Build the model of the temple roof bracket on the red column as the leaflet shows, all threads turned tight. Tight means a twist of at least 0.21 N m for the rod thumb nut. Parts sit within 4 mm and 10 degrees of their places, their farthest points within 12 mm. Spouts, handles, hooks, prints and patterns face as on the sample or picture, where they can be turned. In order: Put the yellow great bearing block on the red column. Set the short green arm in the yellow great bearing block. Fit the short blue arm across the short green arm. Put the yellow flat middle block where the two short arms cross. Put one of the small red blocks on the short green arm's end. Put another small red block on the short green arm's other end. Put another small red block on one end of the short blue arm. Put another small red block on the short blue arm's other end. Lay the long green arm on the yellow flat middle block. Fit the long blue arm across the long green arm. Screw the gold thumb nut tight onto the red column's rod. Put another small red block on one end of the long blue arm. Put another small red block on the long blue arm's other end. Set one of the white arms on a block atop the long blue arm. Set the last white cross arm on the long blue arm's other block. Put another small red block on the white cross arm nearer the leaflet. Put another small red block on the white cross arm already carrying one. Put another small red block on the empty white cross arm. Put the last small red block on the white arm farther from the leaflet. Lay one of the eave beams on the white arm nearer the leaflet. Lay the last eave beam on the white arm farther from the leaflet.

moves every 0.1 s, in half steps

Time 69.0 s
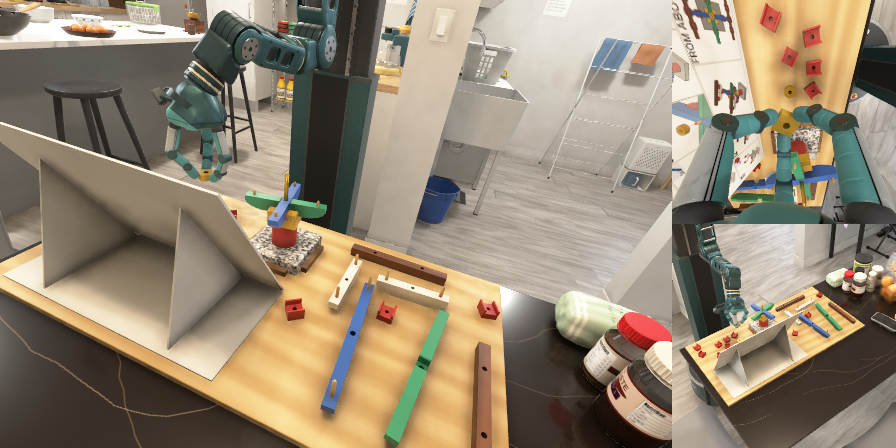C533 R449571396498600500579501561025t500483650i518511652m479512652e491519467

R615450473499442498500i487497495m514496495
R615450473501442497500i488497495m513496495
R612452472502442499500i488497495m513496495
R601458475502448499500i488497495m513497495
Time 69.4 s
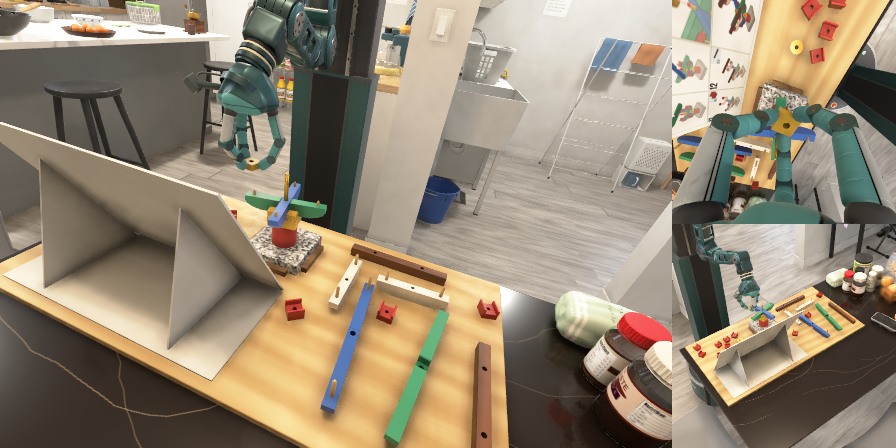C533 R472561391498600500548501588025t500483651i518511652m479512652e492519470

R587468479501454497500i488497495m513497495
R564484483501468497500i488497495m513497495
R539500490499480498500i488497495m513497495
R520508494499490498500i488497495m513497495
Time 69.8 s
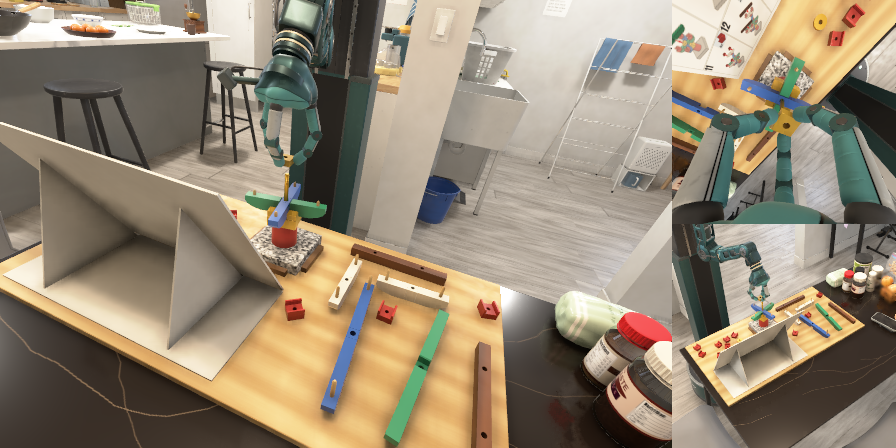C533 R486557388498600500525501597025t500483651i518511652m479512652e491519468

R506506498i488497495m513497495
Ri488497495m513497495
Ri488498495m513497495
Ri488498495m513497495
Ri488498495m513497495
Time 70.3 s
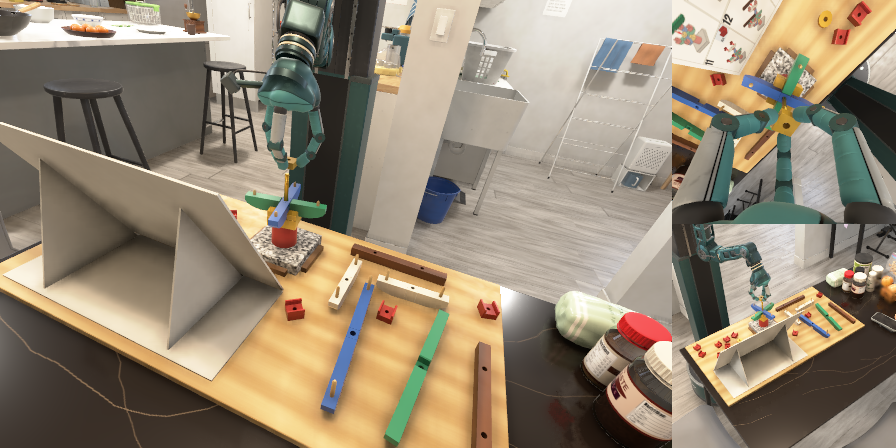C533 R487558388499600500524501597025t500483651i518511652m479512652e491519469

Ri488498495m513497495
Ri488498495m513497495
Rt500501500i488498495m513497495
R499506498500496500500i488498495m513497495
R499514496498488501500i488498495m513497495
R499520496498488501500i488498495m513497495
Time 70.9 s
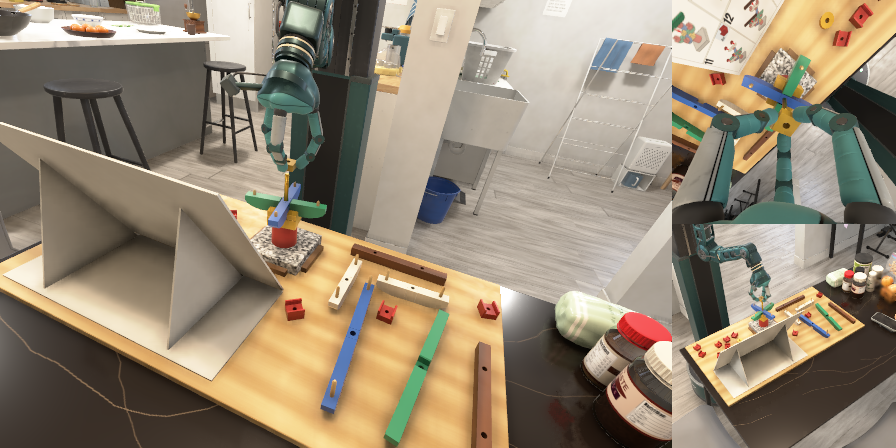C533 R486559387499600499520501598025t500483651i518511652m479512652e491519469

R501520497i488498495m513497495
R499516498i488498495m513497495
R500512500i488498495m513497495
Ri488498495m513497495
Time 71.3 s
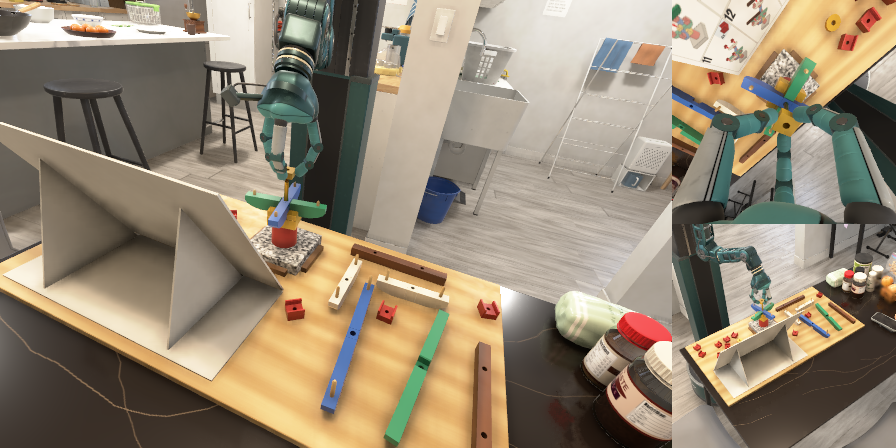C533 R486563387499600499518501598025t500483651i518511651m479512652e491519470

Ri488498495m513497495
Ri488498496m513497495
Ri488498496m513498495
Ri488498496m513498495
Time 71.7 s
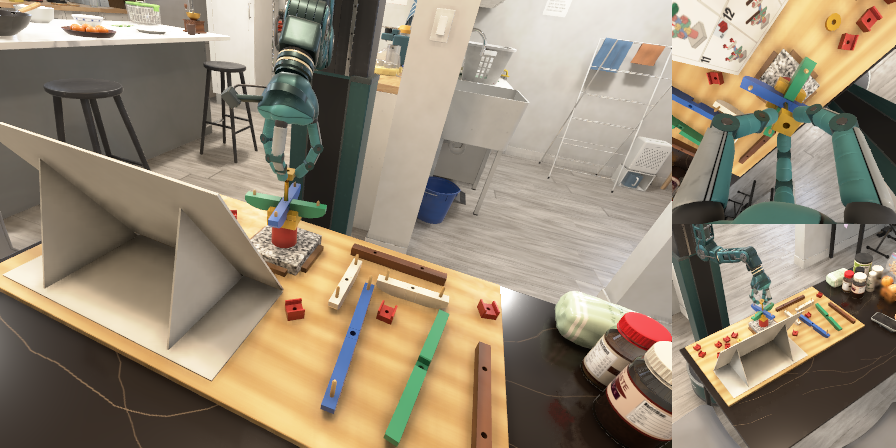C533 R486563387499600499518501598025t500483651i518511652m479512652e491519470

R500506500i487498495m514497495
R500514500501500502500i487498495m514498495
R500526500t500500499i487498495m513498495
R499536498i487498495m513498495
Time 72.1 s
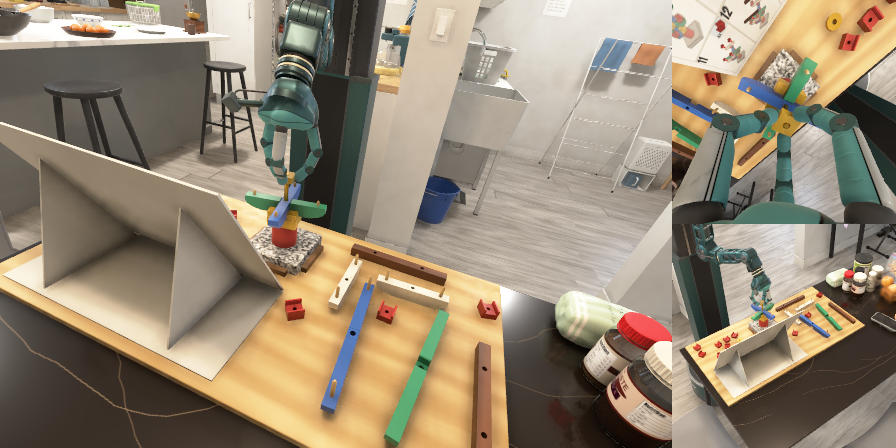C533 R486566387498600499518501598025t500483651i518511652m479512652e491519470

R500542500i487498495m513498495
R500540500i487498495m513498495
R500532500t500504499m510494496
R500524500498500501500
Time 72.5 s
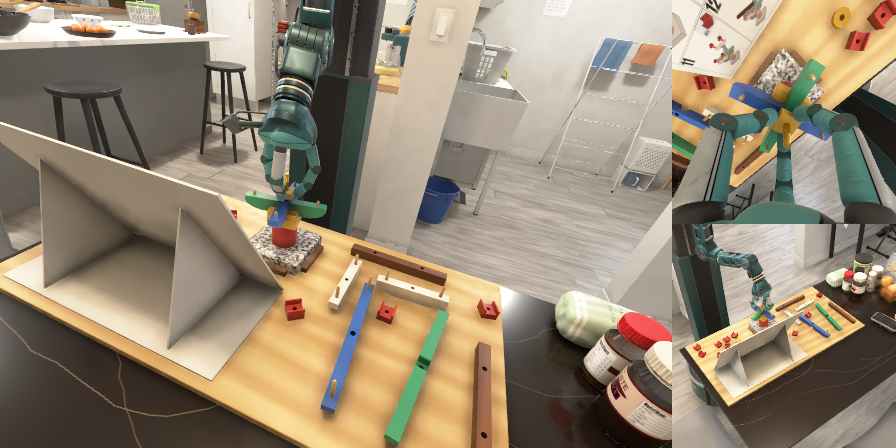C533 R486574387498600499518501598025t500483650i518511652m479512652e491519471

R500514500
Rm511494495
hold
hold
